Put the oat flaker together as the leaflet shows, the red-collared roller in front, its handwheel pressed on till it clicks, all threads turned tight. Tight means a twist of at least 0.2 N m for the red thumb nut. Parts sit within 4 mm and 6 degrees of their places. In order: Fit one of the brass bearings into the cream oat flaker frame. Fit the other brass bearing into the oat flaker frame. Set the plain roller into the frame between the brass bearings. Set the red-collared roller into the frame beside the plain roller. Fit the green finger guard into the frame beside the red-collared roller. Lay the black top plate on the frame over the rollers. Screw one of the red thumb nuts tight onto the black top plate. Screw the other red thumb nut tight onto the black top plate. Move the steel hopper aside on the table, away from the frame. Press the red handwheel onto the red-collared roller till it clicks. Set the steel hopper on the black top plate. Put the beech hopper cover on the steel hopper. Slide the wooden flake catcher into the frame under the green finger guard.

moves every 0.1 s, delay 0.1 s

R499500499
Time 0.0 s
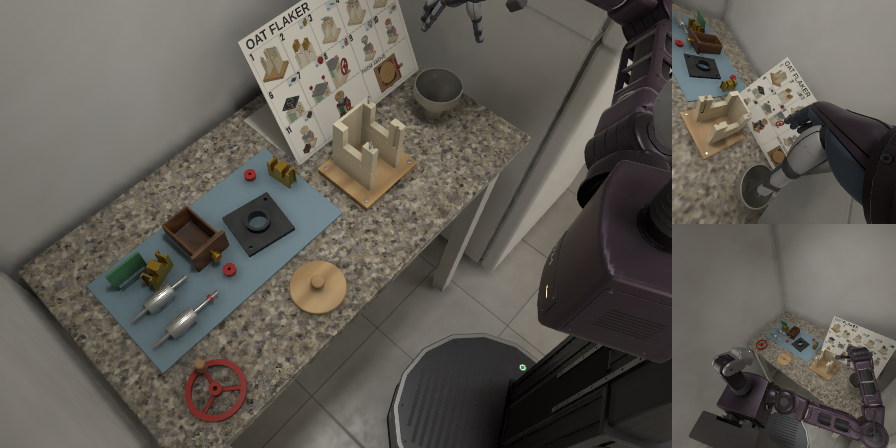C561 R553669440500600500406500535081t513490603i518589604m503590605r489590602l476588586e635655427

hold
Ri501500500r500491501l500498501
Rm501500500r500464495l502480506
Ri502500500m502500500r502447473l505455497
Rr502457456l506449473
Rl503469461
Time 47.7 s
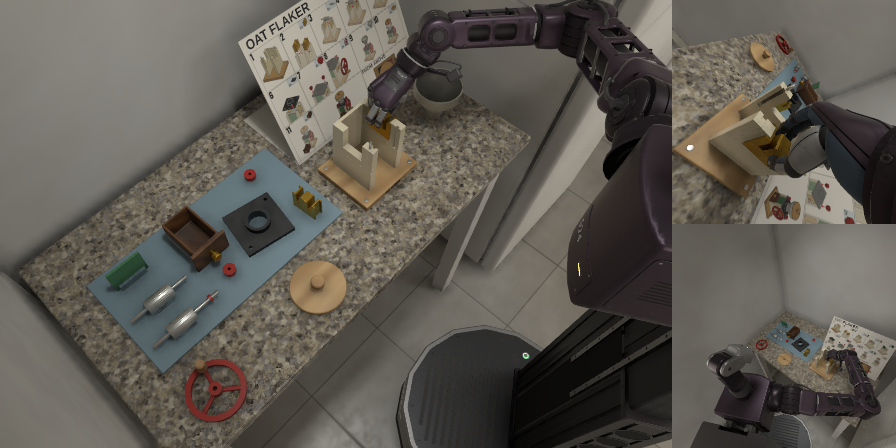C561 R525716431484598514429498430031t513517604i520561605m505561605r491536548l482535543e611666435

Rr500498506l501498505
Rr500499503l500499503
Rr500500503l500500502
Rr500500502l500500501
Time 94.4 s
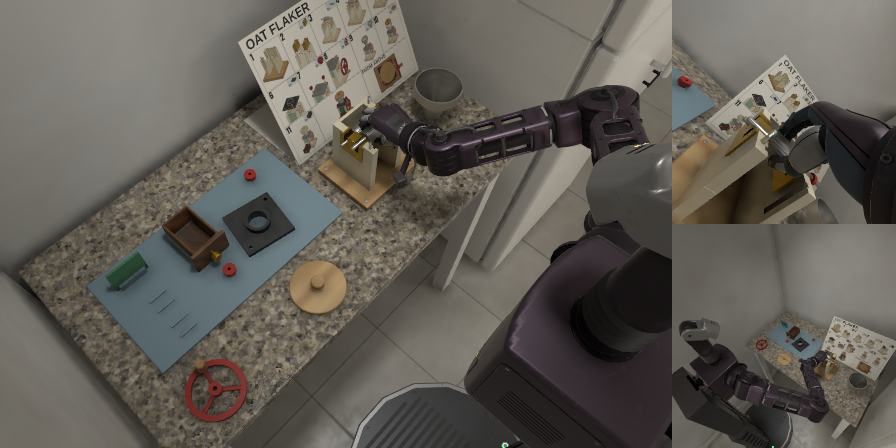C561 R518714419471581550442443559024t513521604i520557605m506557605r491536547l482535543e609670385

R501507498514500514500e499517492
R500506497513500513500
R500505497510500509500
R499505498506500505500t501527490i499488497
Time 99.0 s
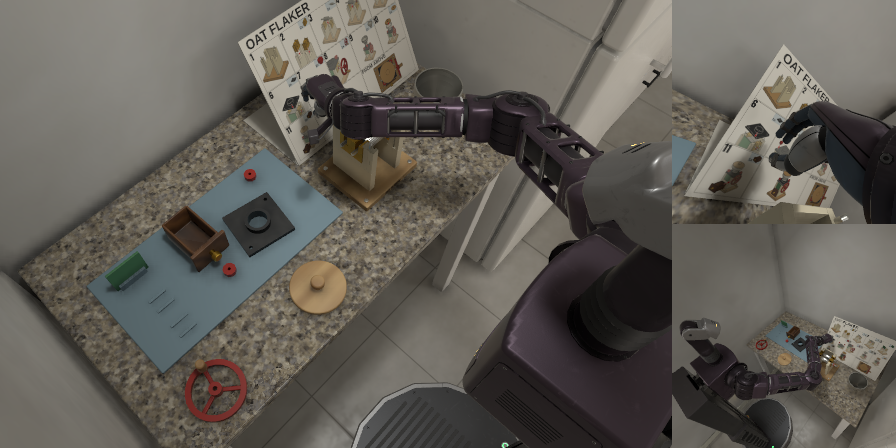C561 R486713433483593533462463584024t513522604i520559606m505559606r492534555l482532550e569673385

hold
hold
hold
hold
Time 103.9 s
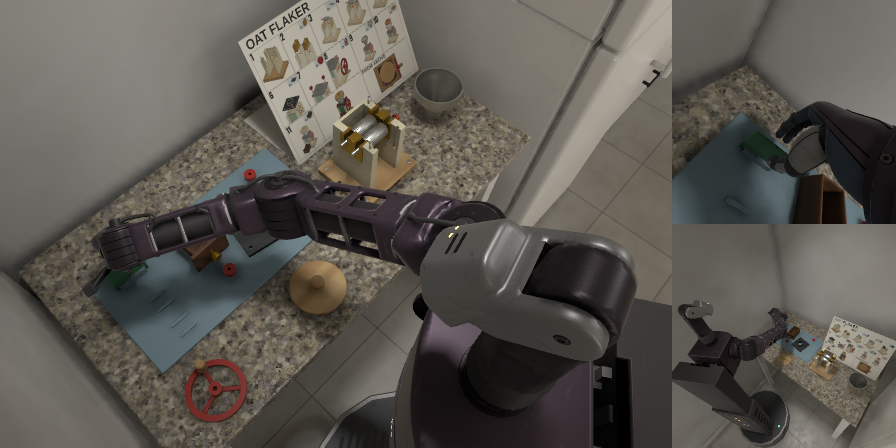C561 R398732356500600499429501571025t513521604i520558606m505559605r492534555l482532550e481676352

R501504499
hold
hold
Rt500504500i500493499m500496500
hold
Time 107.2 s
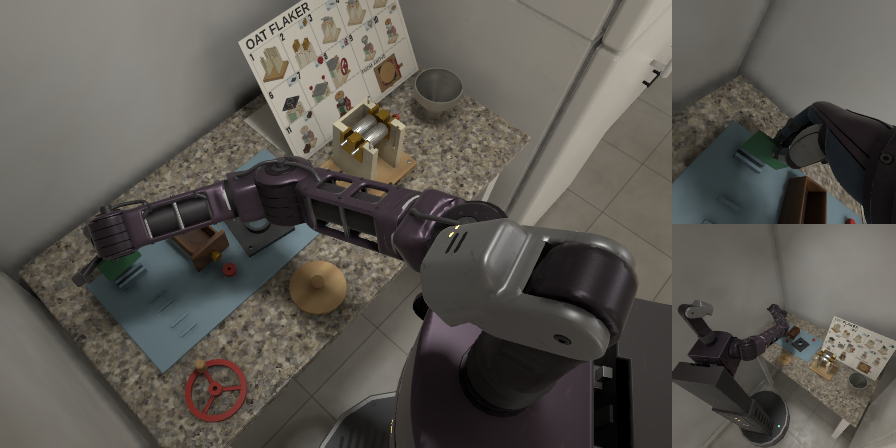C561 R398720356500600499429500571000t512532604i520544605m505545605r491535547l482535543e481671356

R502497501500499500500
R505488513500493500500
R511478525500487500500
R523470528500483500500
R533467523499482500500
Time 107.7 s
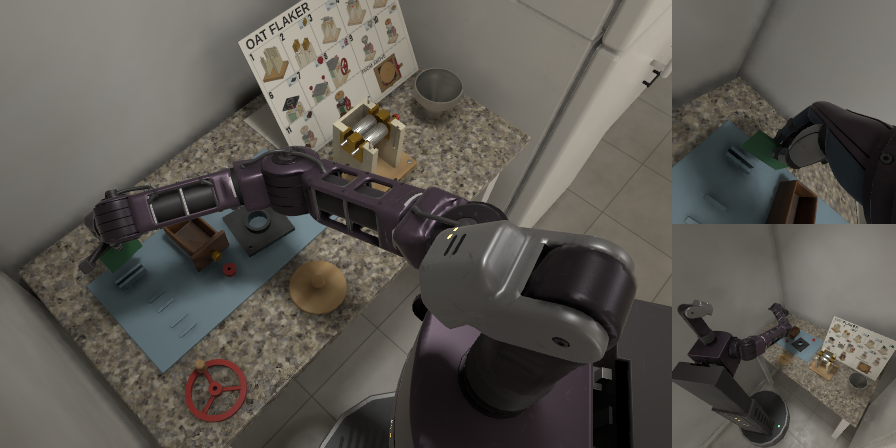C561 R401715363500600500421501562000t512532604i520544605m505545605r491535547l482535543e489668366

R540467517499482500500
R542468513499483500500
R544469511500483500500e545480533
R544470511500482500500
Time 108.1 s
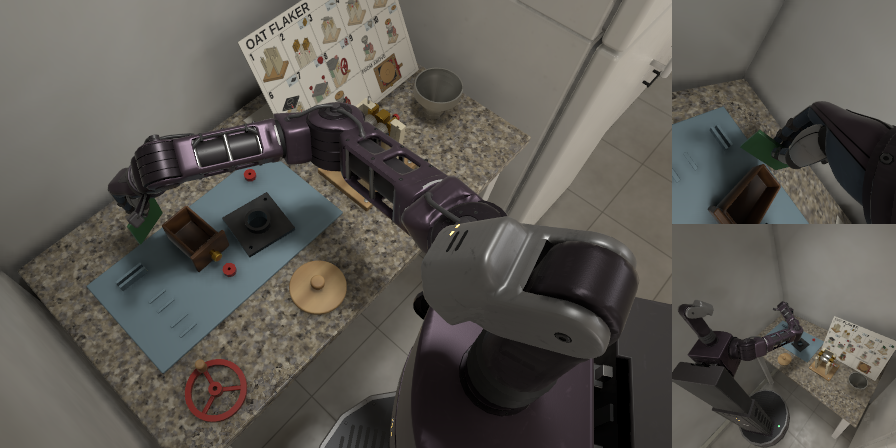C561 R417702370500600499408500540000t512532604i520544605m505545605r491535547l482535543e506662381

R546471511499482499500
R547474510499482499500
R547480509499482500500
R544487508499484500500
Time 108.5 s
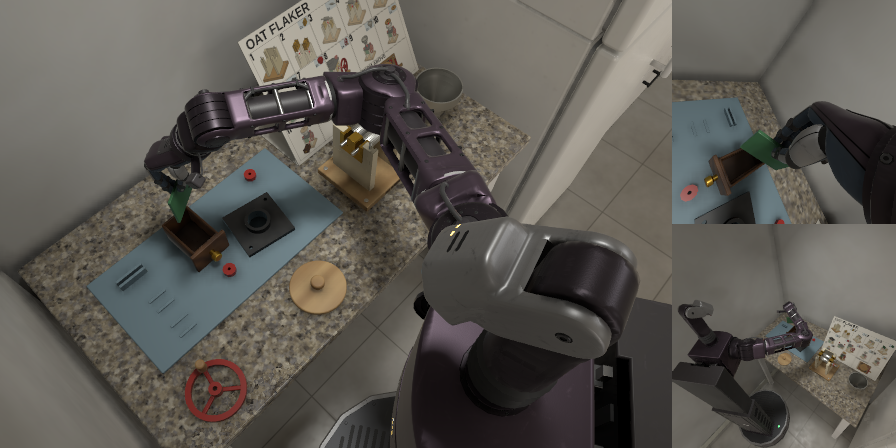C561 R436691375500600499401500516000t512532604i520544605m505545605r491535547l482535543e526653389

R528493504499490499500
R511498500
hold
Rm499495498r500501500l500501500
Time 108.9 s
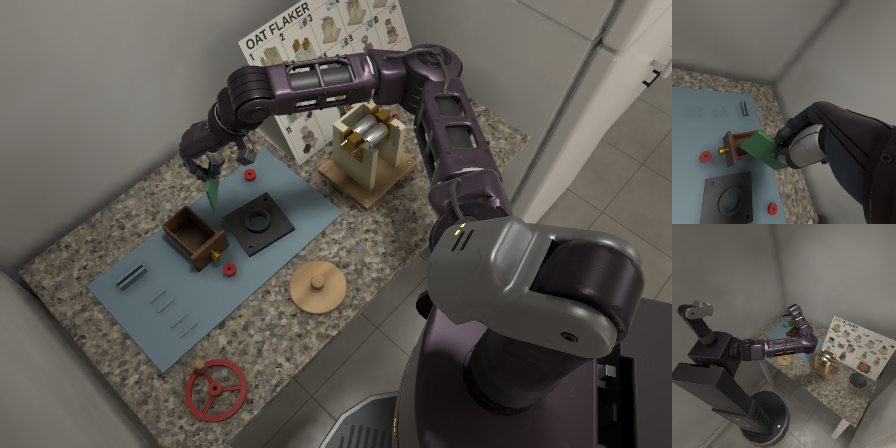C561 R446688376500600498400500504000t512532604i520544605m505545605r491535547l482535543e534650390

hold
hold
B500500497
B501500490
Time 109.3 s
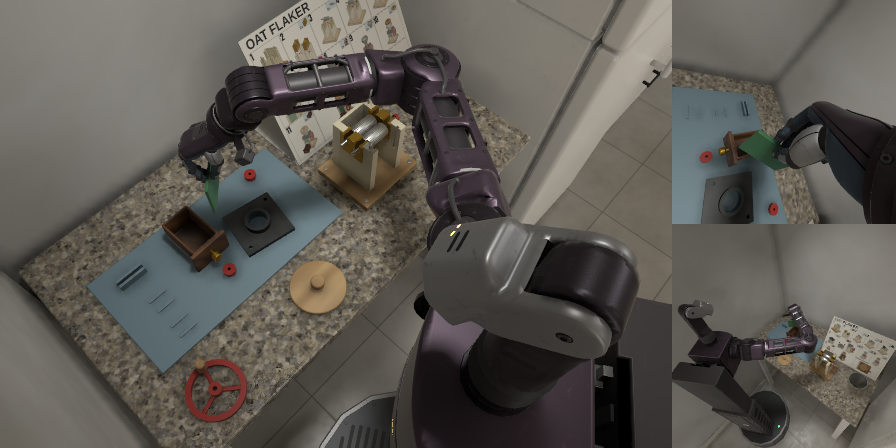C561 R445688376501600498400501504000t512532604i520544605m505545605r491536547l482536543e534650390

B503499478
B504499466
B505499454
B506499444
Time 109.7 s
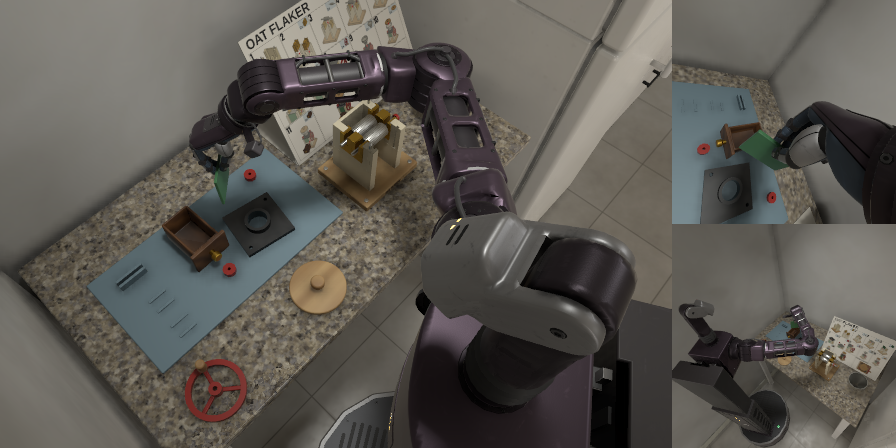C561 R452688384501600498401501511000t512532604i520544605m505545605r491536547l482536543e543650391

B507498435
B508498429
B508498423
B509498419
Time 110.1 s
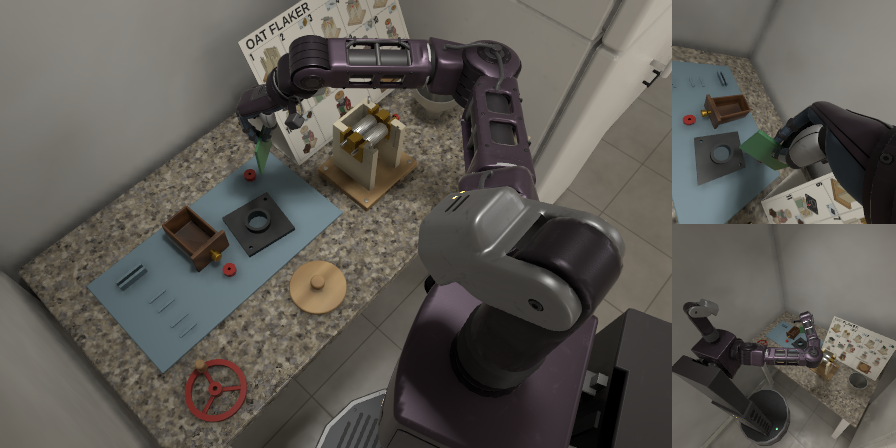C561 R473688401500600498404501530000t512532604i520544605m505545605r491536547l482536543e565650391

B509498417
B509498418
B509498420
B508498423
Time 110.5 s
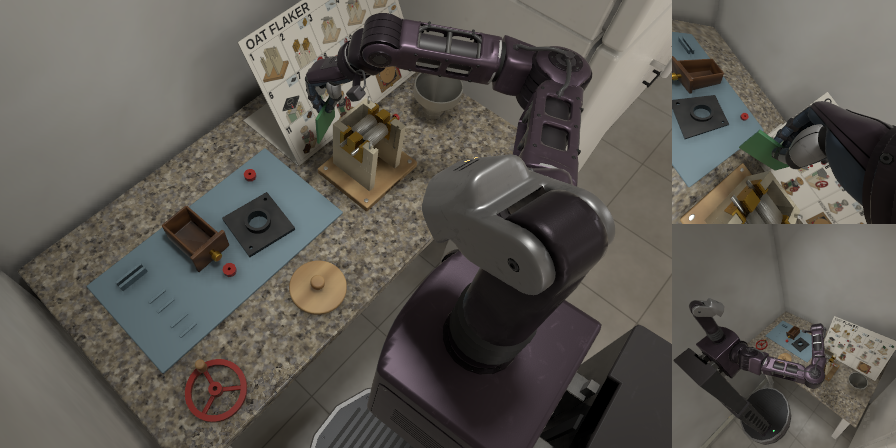C561 R502688417500600498414501551000t512532604i520544605m505545605r491536547l482536543e589650385

B508498428
B507498436
B506499444
B505499455
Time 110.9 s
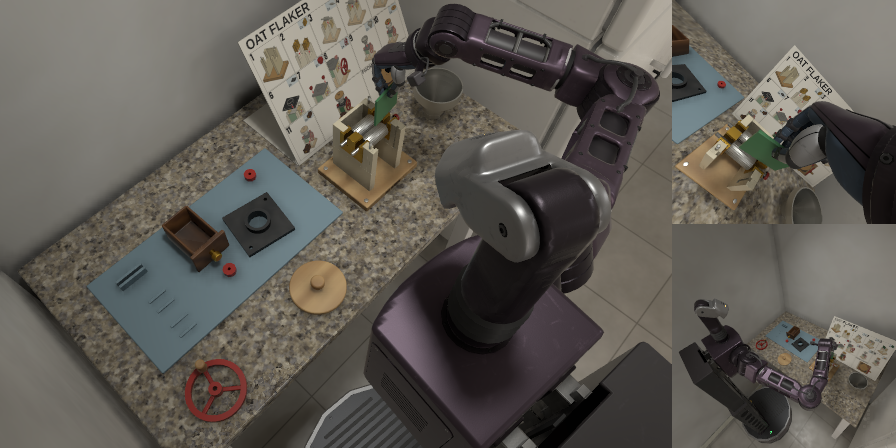C561 R530688424499600498426501567000t512532604i520544605m505545605r491536547l482536543e608650376

B504499466
B503499477
B501500489
hold
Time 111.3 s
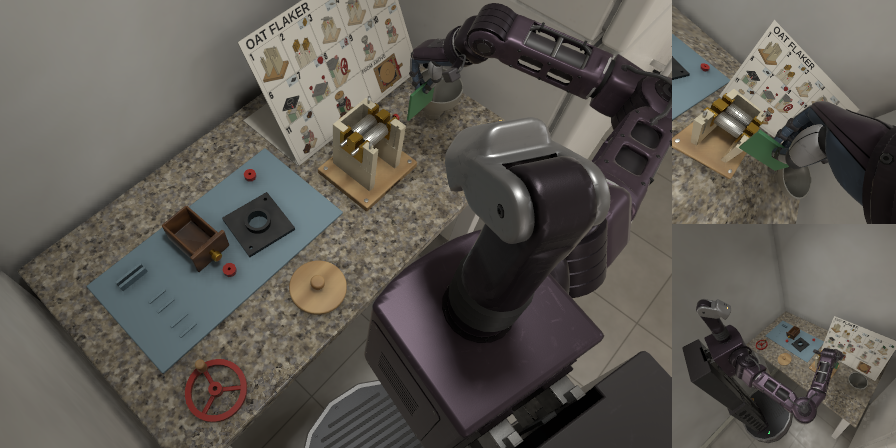C561 R542688426499600498432501574000t512532604i520544605m505545605r491536547l482536543e614650372

hold
hold
hold
hold
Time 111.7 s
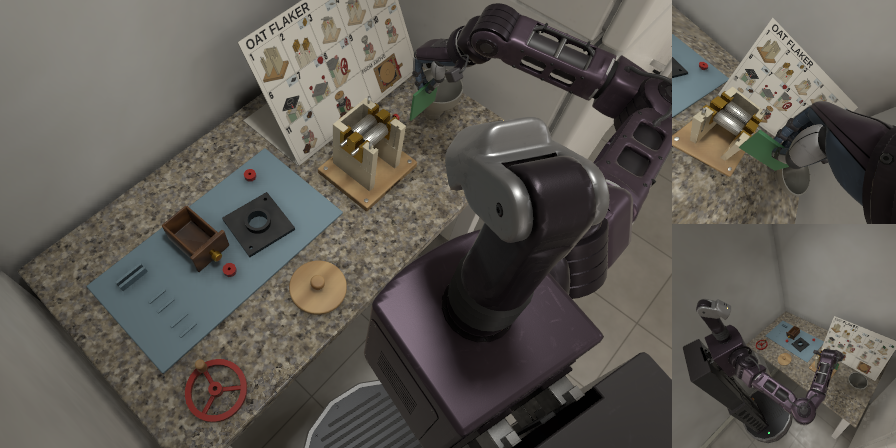C561 R542688425499600498433501574000t512532604i520544605m505545605r491536547l482536543e614650372

R484505490
R469510481
R460513476
R463512478
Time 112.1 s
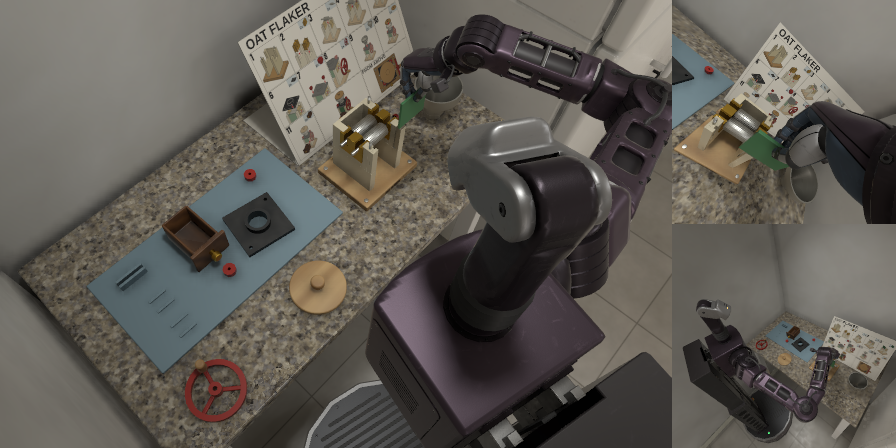C561 R532692420499600498433501574000t512532604i520544605m505545605r491536547l482536543e610654375

R473509484
R485505490
R494502495
R498500497500499500500
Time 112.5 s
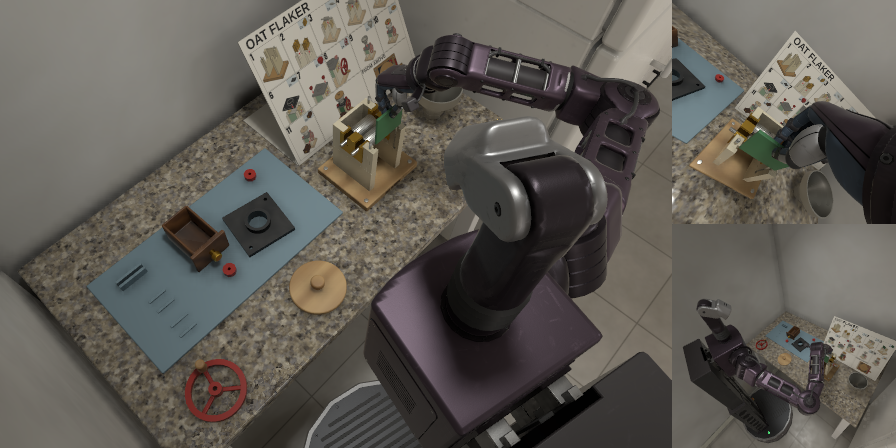C561 R525695415499600498433501574000t512532604i520544605m505545605r491536547l482536543e605657378

Rt501513495i498491496
hold
hold
hold
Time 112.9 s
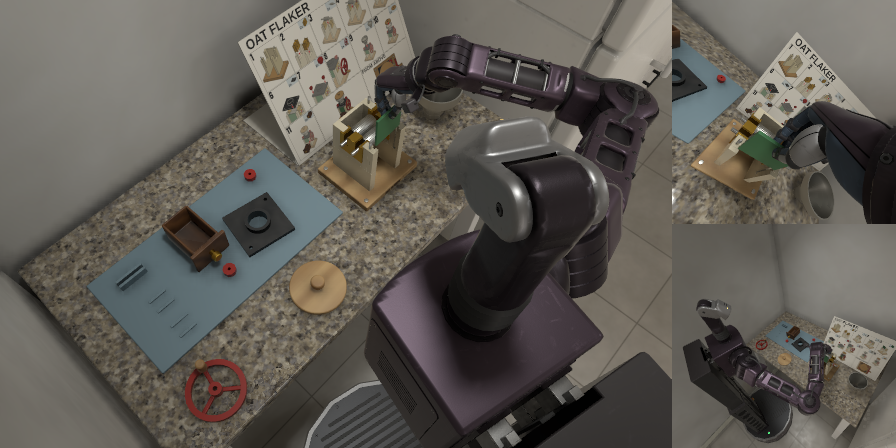C561 R525695415499600498432501573000t512532604i520544605m505545605r491536547l482536543e605657378

R500503499503503501500
R500506499505505502500
R500505499504504501500
hold
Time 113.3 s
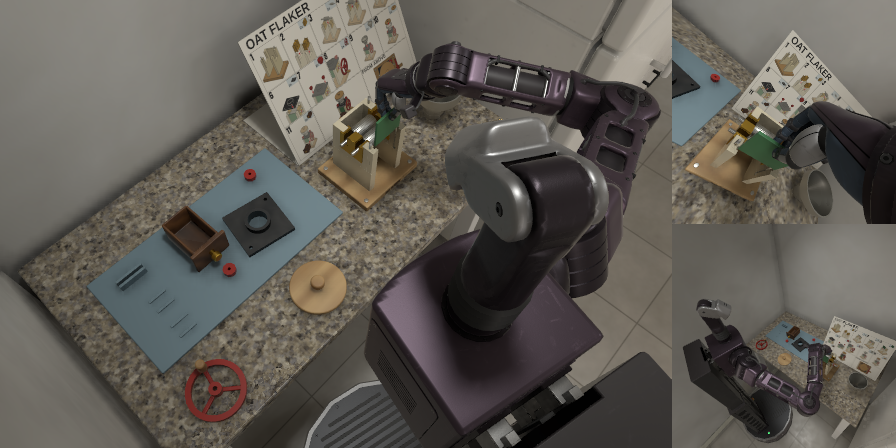C561 R525696416498600503436497576000t512532604i520544605m505545605r491536547l482536543e606658377

R499500499
hold
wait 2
R499500498501501500500
R499501498
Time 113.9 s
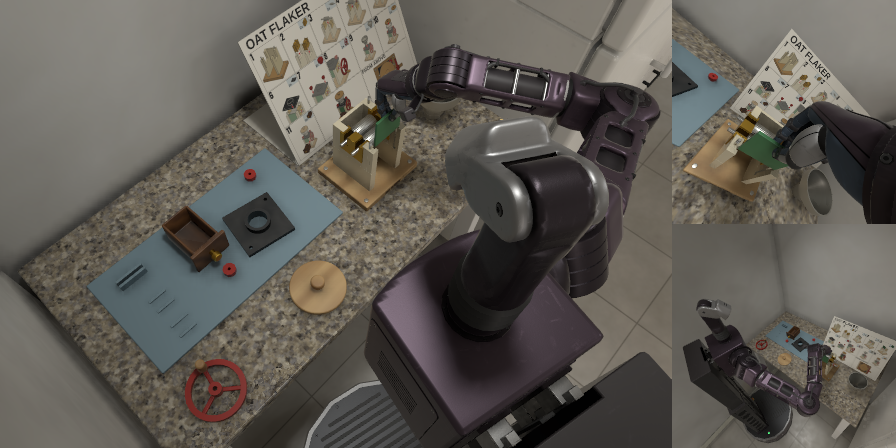C561 R525696416498600503436496577000t512532604i520544605m505545605r491536547l482536543e606658377

R499503498
R499504499
R499505499
R499505499
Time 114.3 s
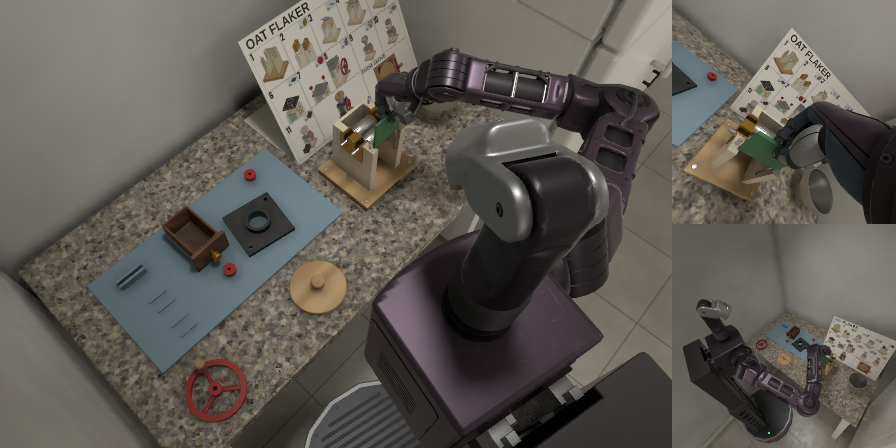C561 R525698415498600504436496577000t512532604i520544605m505545605r491536547l482536543e606659377

hold
hold
hold
R500508499
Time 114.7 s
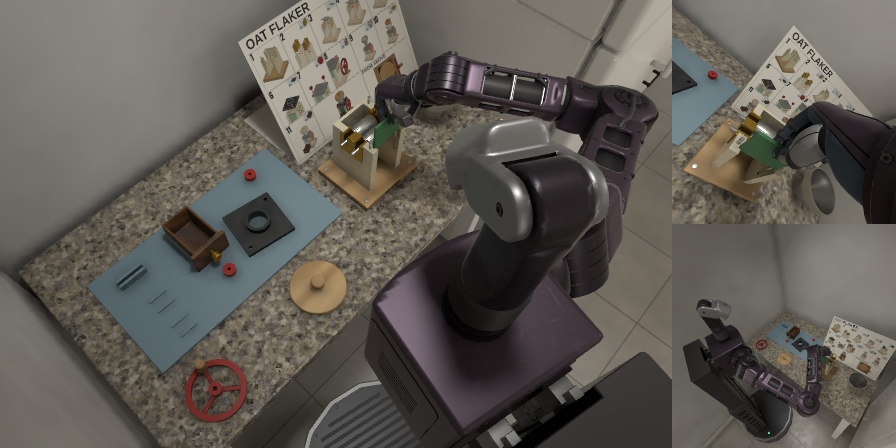C561 R525699415498600504436496577000t512532604i520544605m505545605r491536547l482536543e606659377

R500518499500501500500
R499523499
R499522499
R499523498
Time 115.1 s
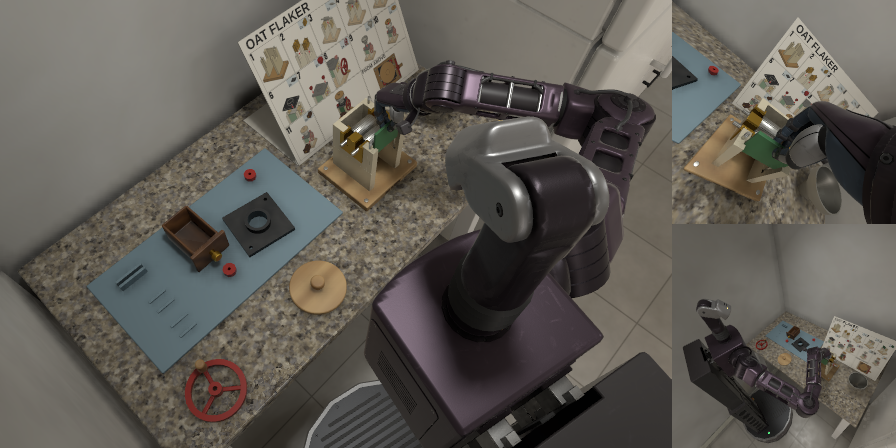C561 R525706415498600503437496578000t512532604i520544605m505545605r491536547l482536543e605662376

R499522499
R499516499
R500509499
R500504499
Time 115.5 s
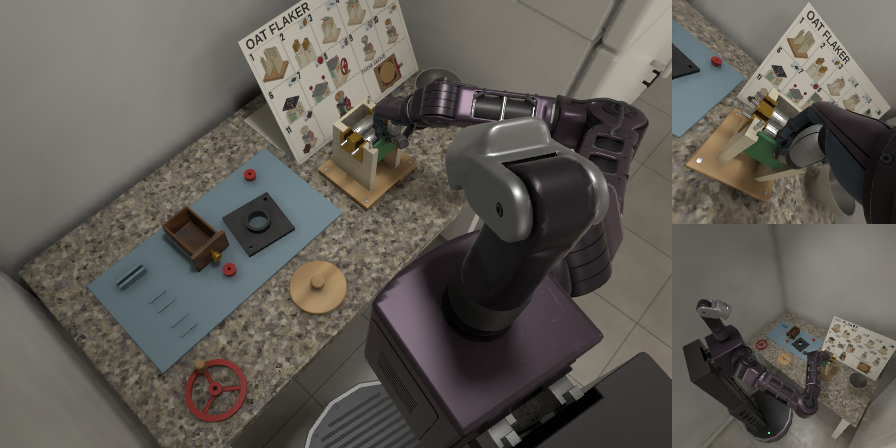C561 R525714415498600503437496578000t512532604i520544605m505545605r491536547l482536543e605665375

hold
hold
Rt501506498i499496498m500497498
Rt501500500i500499500m500499500
Rt500498500i500502500m500502500
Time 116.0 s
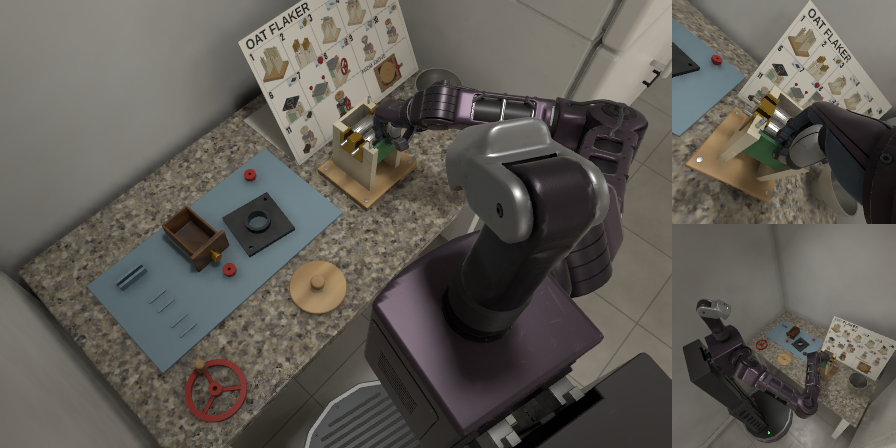C561 R525715415498600504437496578002t512531604i520544605m505546605r491536547l482536543e605665375

Rt500496500i500504500m500505500
Rt500495500i501508500m500507500r500500501l500500501
Rt501495500i500508500m500506500r500500503l501497503
R499499499t501498500i500505500r500499503l500499503
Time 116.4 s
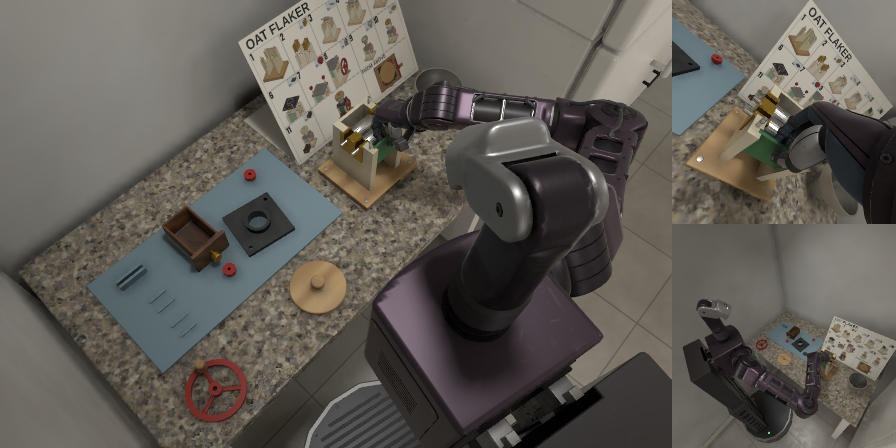C561 R525715415498600504437496578013t512526604i520551605m505551605r491536548l482535544e605665375

Rr500498505l500498504
Rm501503501r500499503l500499503
Rr500500503l501499503
Ri500501501r500500502
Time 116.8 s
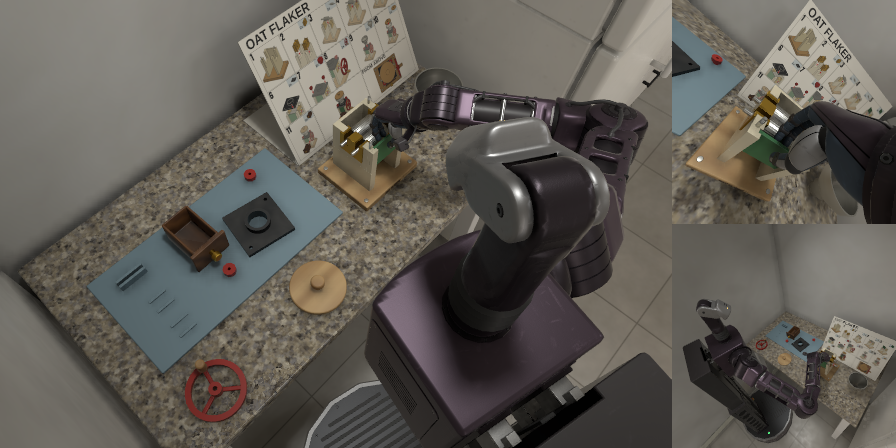C561 R525715415498600504437496578015t512525604i520552605m505552605r491535553l482533548e605665375

hold
Rr500500501l500500501
Rr500500501
R499492499
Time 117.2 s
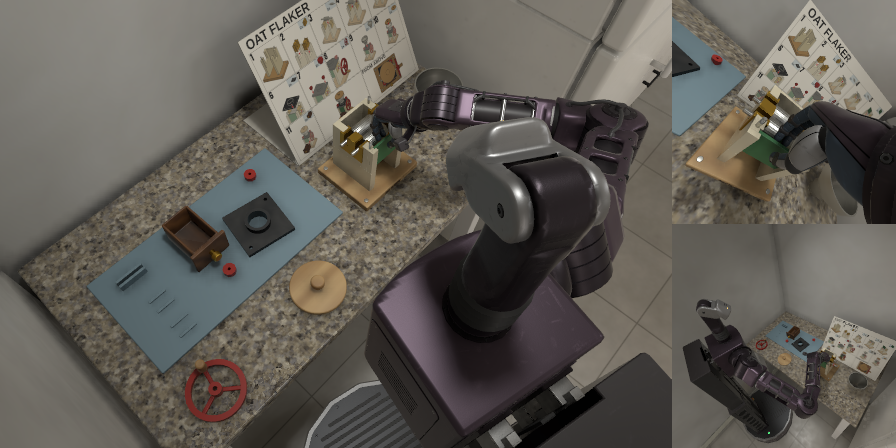C561 R525715415498600504437496578015t513525604i520552606m506553605r491534555l482533550e605665375

R499479498r500499501
R491467495500498499500t500493500i500508499m500507500e499487506
R478464489500495499500i500507500m500506500e487489512
R463472482500492499500t500489501i500511500m500509500
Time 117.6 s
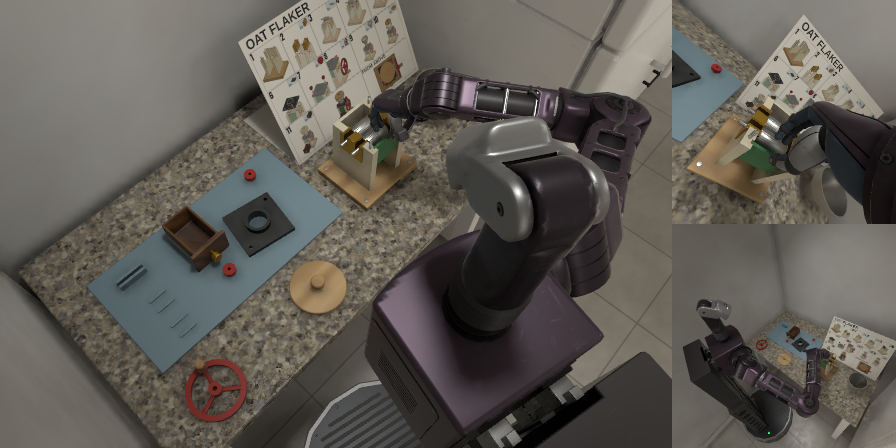C561 R521704413498600504435496576026t512521604i520558605m506559605r492534555l482533550e603662378

R452486478499491499500t500491500i500508500m500508500
R447500476499491499500t500490500i500509500m500509500
R446508475499491500500t500490500i500509500m500509500
R447513475500491500500i500508500m500507500
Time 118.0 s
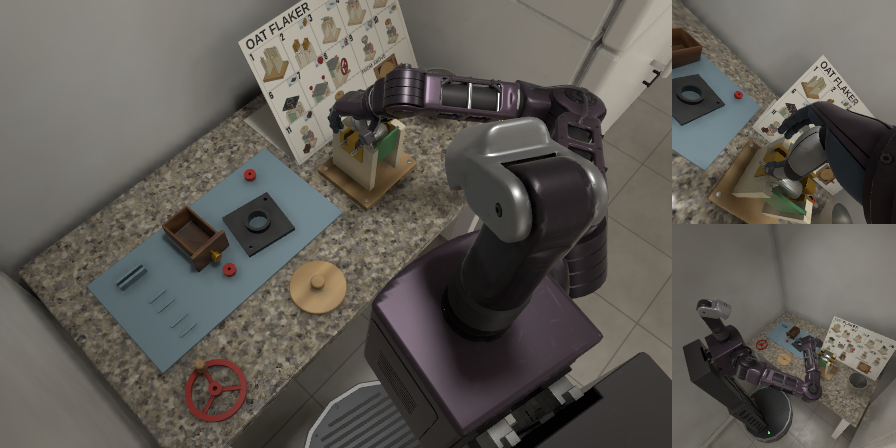C561 R501702405499600502425498567048t512509605i520569606m506570606r492534556l482533550e586667384

R449516475500491500500t500489500i500511500m500511500
R450520475500491500500
R451522476499492500500t500493500i500506500m499507500e456514497
R451526477499492500500e456513495
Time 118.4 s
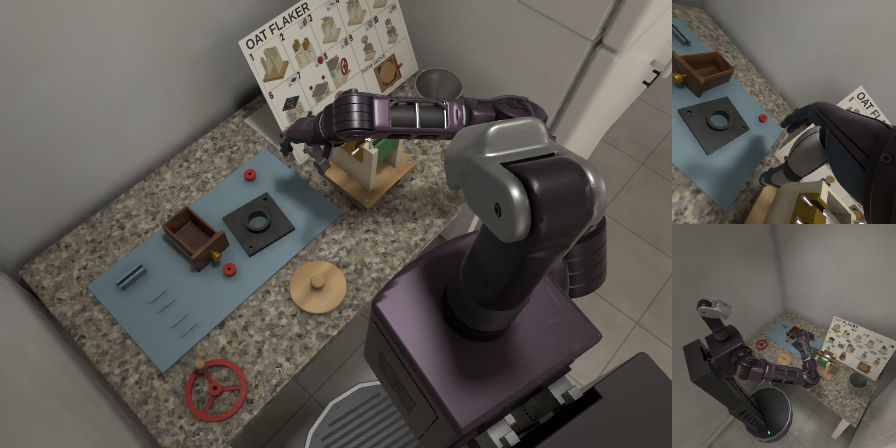C561 R480710395499600501418499557069t512498605i520580606m506580606r492534556l482533550e567674385

R453529478500491500500
R458535480500491500500
R464541482500491500500
R475537487500493500500
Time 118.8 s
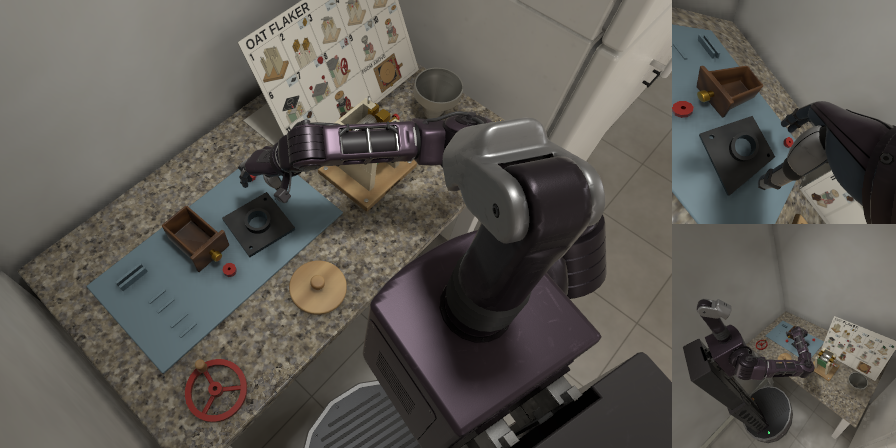C561 R462724388500600500411500546072t512497605i520581606m505582606r492534556l482533550e550680380

R488525493500496500500
R497512498
hold
hold
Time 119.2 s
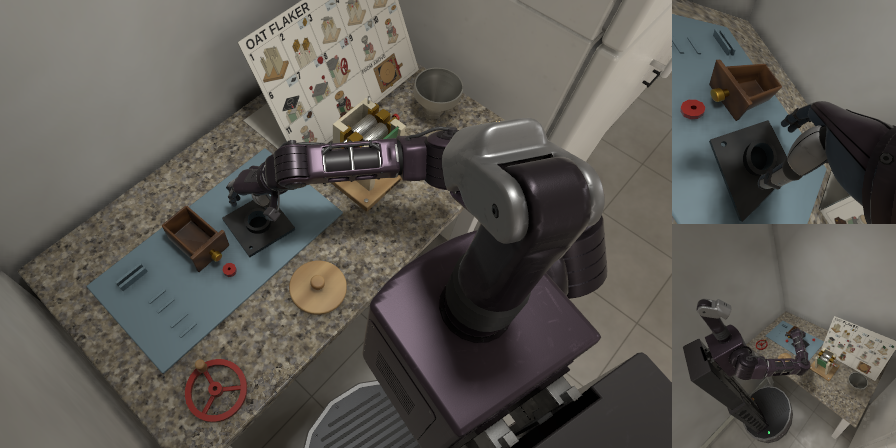C561 R459731386500600500410500543072t512497605i520581606m505582606r492534556l482533550e547683378

hold
hold
R500511499
R500522499
R500527498
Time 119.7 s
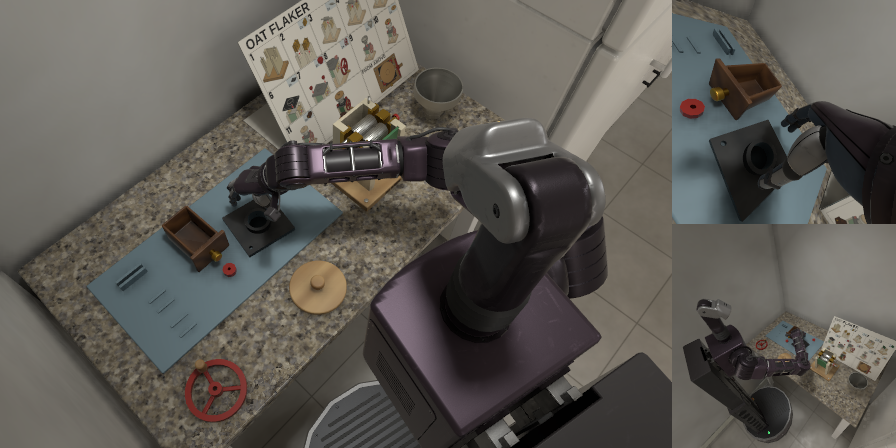C561 R459734386500600500410500543072t512497605i520581606m505582606r492534556l482533550e547685376

R499525498
R500518498
R500510499
R500504499
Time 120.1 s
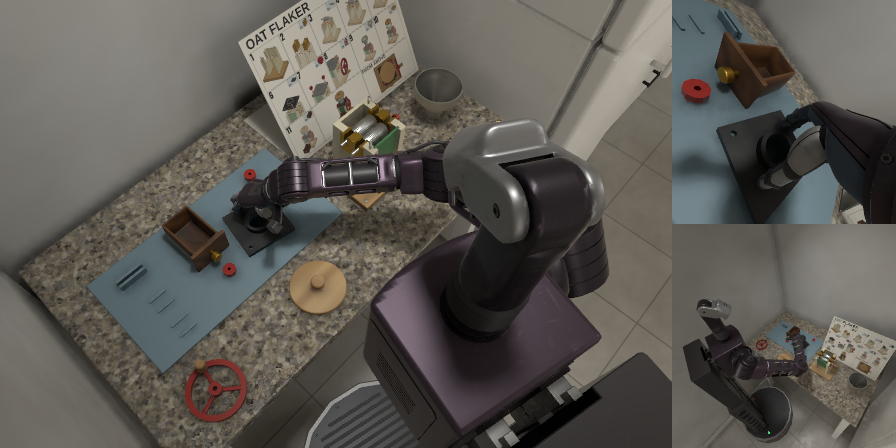C561 R459743386500600500410500543072t512497605i520581606m505582606r492534556l482533550e547688374

hold
hold
Rt500504500i500496500m500496500
hold
Rm500496500
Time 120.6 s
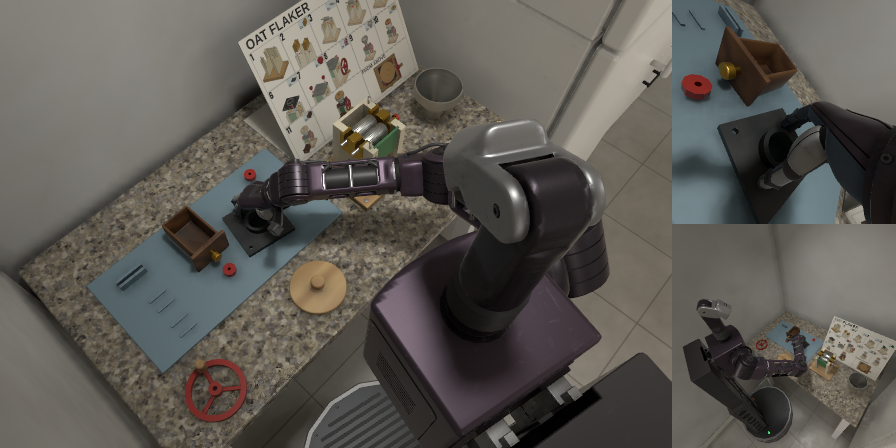C561 R459743386500600500410500543068t512499605i520579606m505580606r492534556l482533550e547688374

Rt500503500i500497500m500495500
Rt500503500i500497500
Rt500503500i500497500m501495500
Rt500503500i500497500m501495500
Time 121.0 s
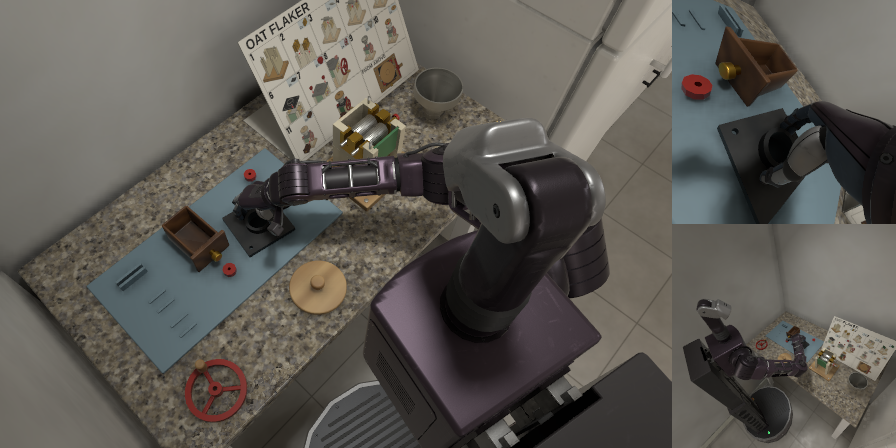C561 R459743386500600500410500543060t512503605i520575606m505575606r492534556l482533550e547688374

Rt500503500i500497500m500495500
Rt500503500i500496500m500495500
Rt500503500i500496500m500495500
Rt500503500i500496500m500497500
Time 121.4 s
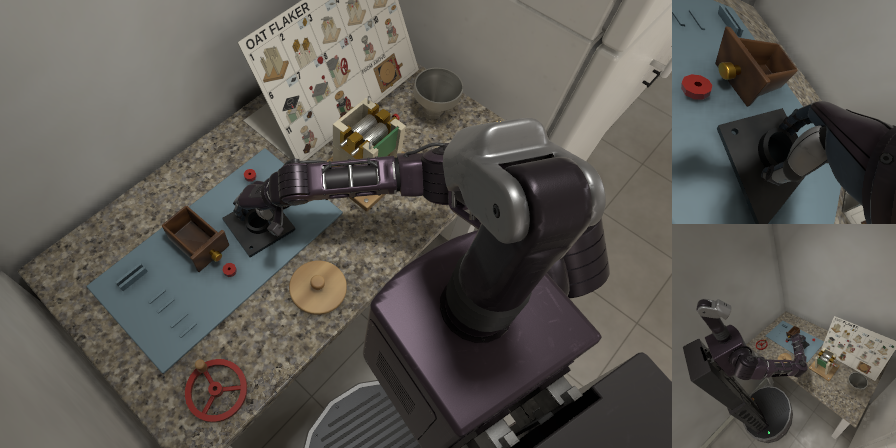C561 R459743386500600500410500543052t512506605i520571606m505569606r492534556l482533550e547688374

Rt500498500i500496500m500500499
Ri500496500
Rt500502500i500499500m500497500
Rt501513499i500495499m500493499r500500498l501500499
Rt501521498i499491499m500490498l501500498
Rt501523497i499489498m500489497r500500497
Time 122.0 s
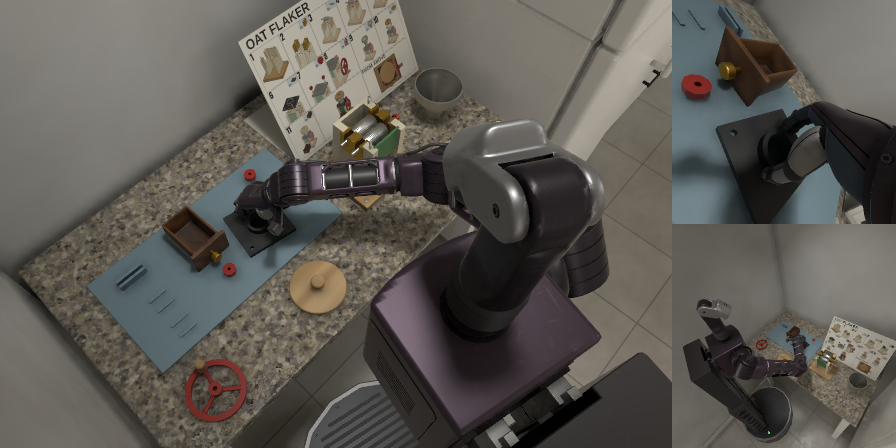C561 R459743386500600500410500543048t513507605i520567605m505567605r492534554l482533549e547688374

Rt501524496i499488498m499487497l501500498
Ri499488498r500500498l501500498
Rr500500498
Rm500487497r500500498l500500498
R499498499
R499493499r500500498l500500498
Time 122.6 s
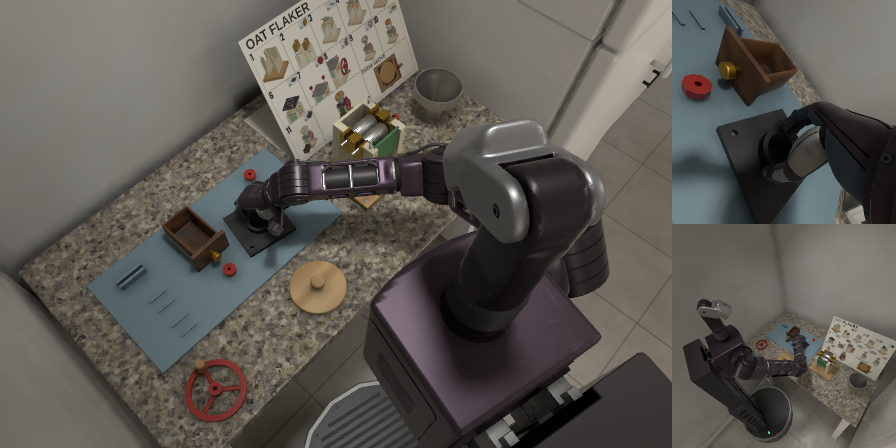C561 R459743386500600500410500543046t513507604i520566605m505567605r492533551l483533546e547688374

R499486499
R500474499e502487510
R500466499r500501498l500501499
R500472499
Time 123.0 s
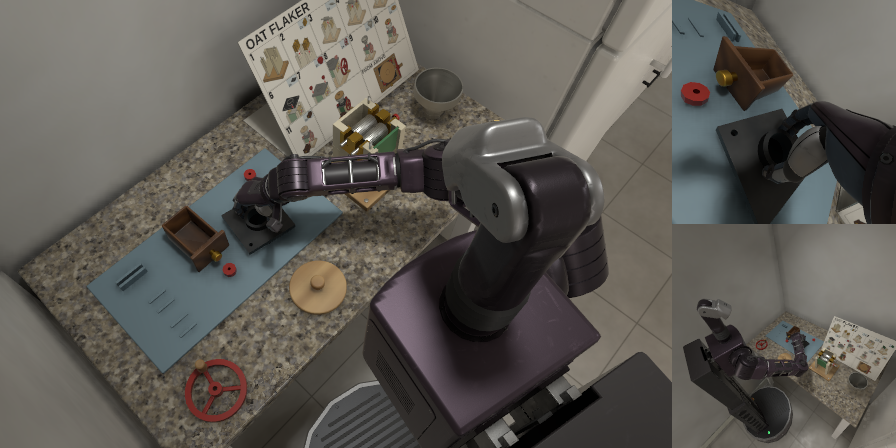C561 R459736386500600500410500543046t513507605i520566605m505567605r492533549l482533544e547684377

R499484499
R500493499
hold
hold
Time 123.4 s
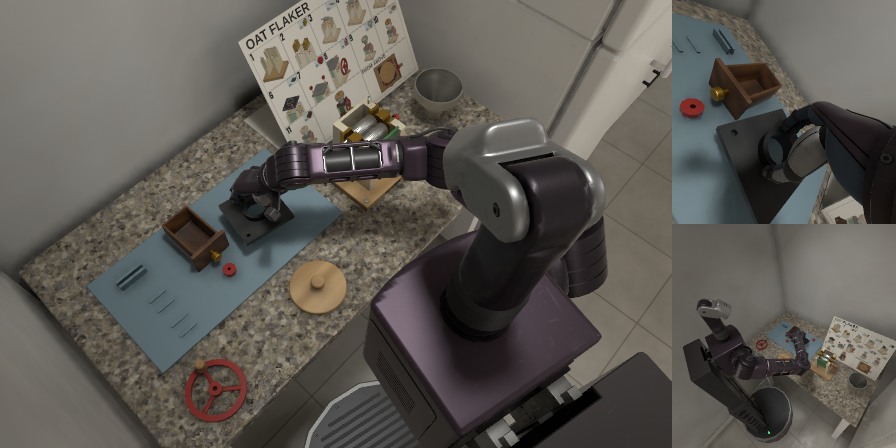C561 R459731386500600500410500543046t513507604i520566605m505567605r492534548l482534544e548682378

hold
R508479504500498500500
R517459510500497500500
R527451517500496500500
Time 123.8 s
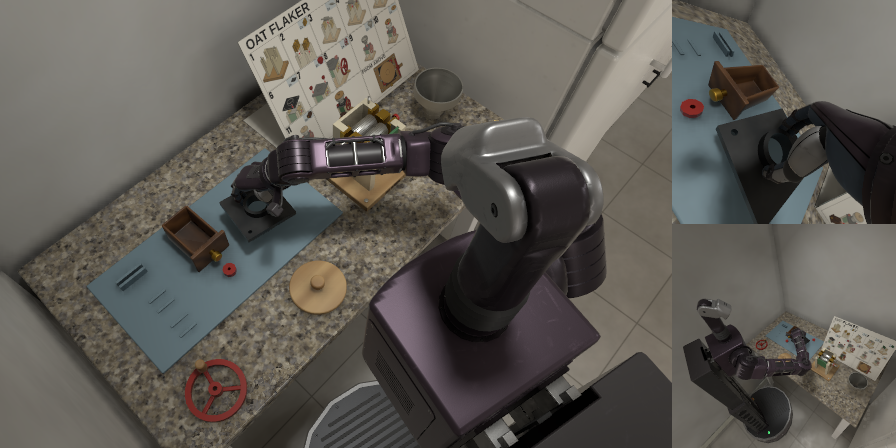C561 R462723388500600500409500541046t513507605i520566605m505567605r492534548l482534544e551679381

R534456520500496500500
R538462524500497500500
R540465526501497500500t500524496r500501499l500501499
R542469527501497499500e540475508
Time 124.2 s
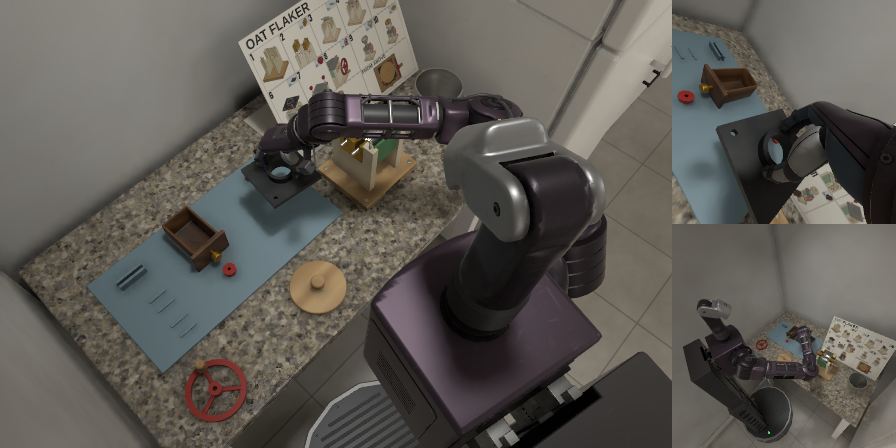C561 R477707398500600501407499537046t513507604i520566605m505567605r492534548l482534543e566670386

R543472526500496499500e540476505
R544475527500496500500e539479501
R545478528500497500500r499501500
R546482530500497500500
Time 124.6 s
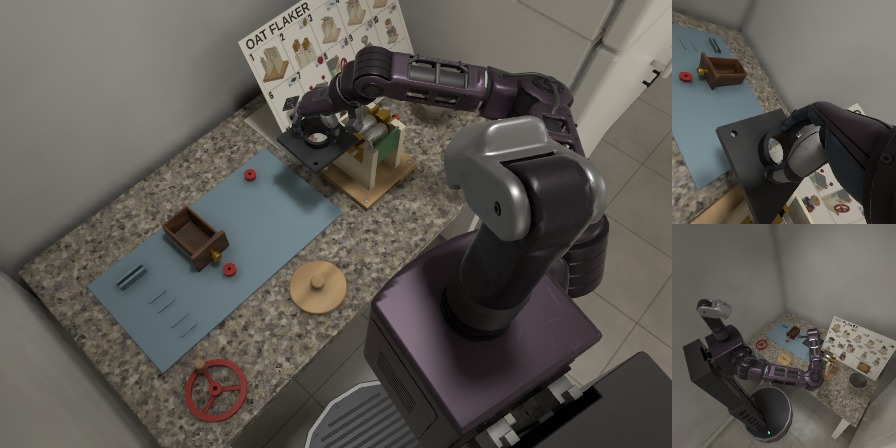C561 R496697410500600501405500532046t512507604i520566605m505567605r492535547l482535543e582661387

R546488530500497499500
R544500529500497499500
R540512525501497499500
R525515515501498500500
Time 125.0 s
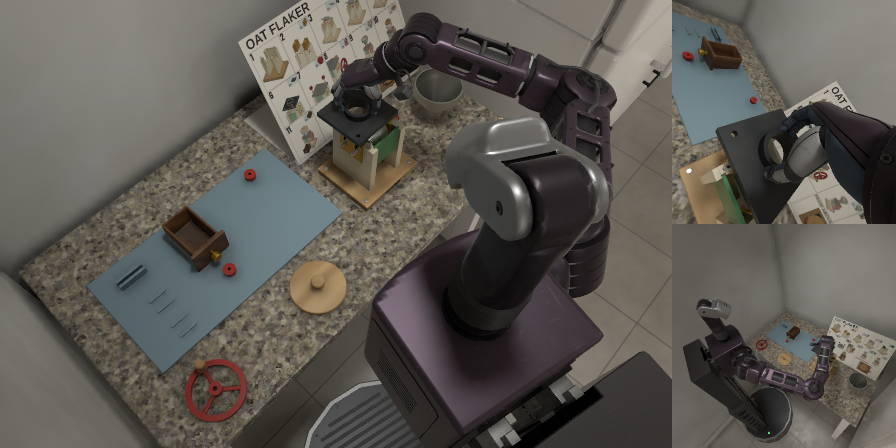C561 R514697422500600501404500527046t512507604i520566605m505567605r491536547l482535543e594658383

R510511505
R500505499
R499501498
hold
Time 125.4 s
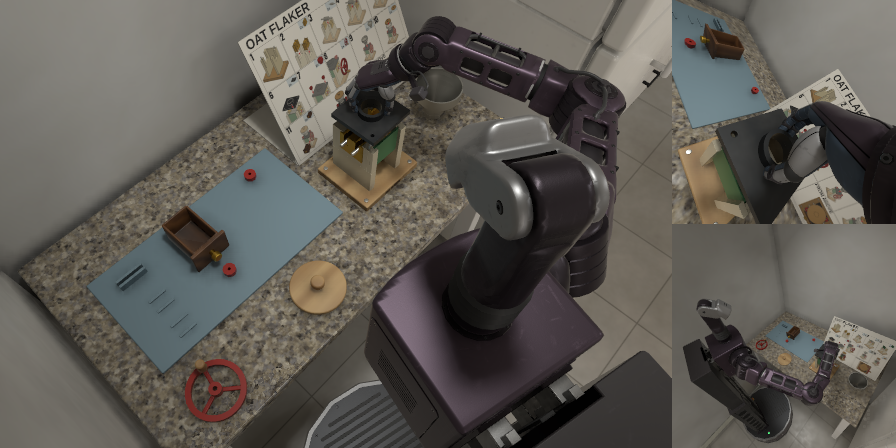C561 R517701423500600501404500527046t512507604i520566605m505567605r491536547l482535543e595659383

hold
R499502498500501500500
R499505497500502500500
R499506497
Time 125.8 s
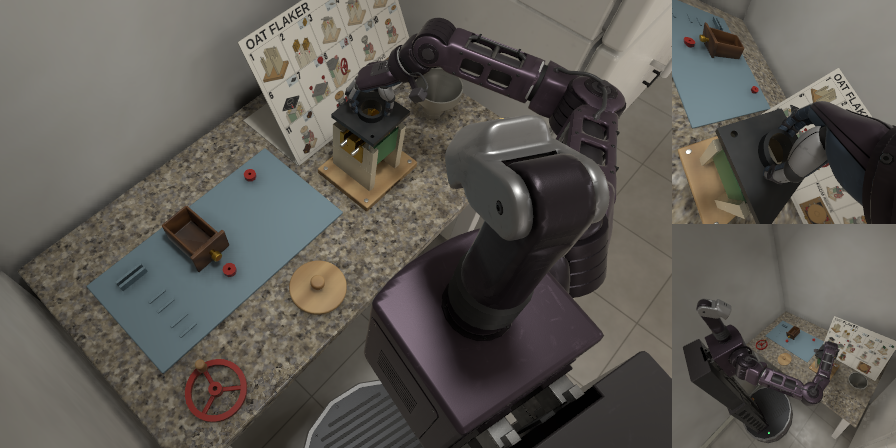C561 R517702423500600501404500528046t512507604i520566605m505567605r491536547l482535543e595660382

R500505498
R499504499t502524496
R499503498
R499501498
